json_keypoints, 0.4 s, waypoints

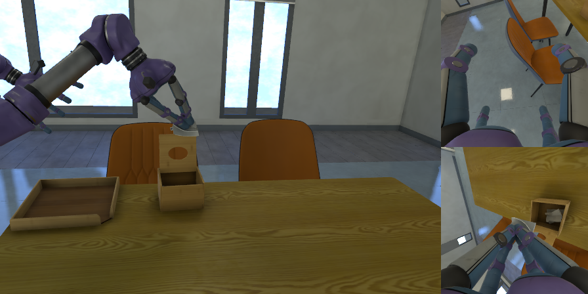R 701 -361 245, 53 -36 -77, -6 89 -45, 4, tips 0 -9 183, 10 0 184, -2 14 181, -9 2 181. L 651 314 159, 68 -45 -58, -21 -88 43, 195, tips 0 110 179, 110 0 179, 0 -110 179, -110 0 179. Camera 143 -1023 469, 69 65 -33, 70 -71 5
{"right": {"points": [637.5, -318.7, 337.5, 701.5, -372.0, 250.3, 700.1, -350.8, 239.5], "thumb": [0.0, -9.3, 183.3], "index": [10.3, -0.4, 183.9], "middle": [-1.6, 14.2, 181.4], "ring": [-9.0, 1.5, 180.7]}, "left": {"points": [569.6, 367.7, 228.3, 628.8, 219.6, 205.0, 673.6, 408.7, 112.1], "thumb": [0.0, 109.8, 178.8], "index": [109.9, 0.0, 178.8], "middle": [0.0, -109.9, 178.8], "ring": [-109.9, 0.0, 178.8]}}

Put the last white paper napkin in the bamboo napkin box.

{"right": {"points": [665.7, -340.7, 223.1, 706.7, -359.8, 111.6, 703.2, -340.3, 108.7], "thumb": [0.0, 9.3, 173.6], "index": [-15.3, 0.0, 170.0], "middle": [0.5, -7.9, 168.5], "ring": [10.4, 0.3, 168.2]}, "left": {"points": [569.4, 367.8, 228.3, 628.7, 219.6, 205.1, 673.5, 408.7, 112.1]}}
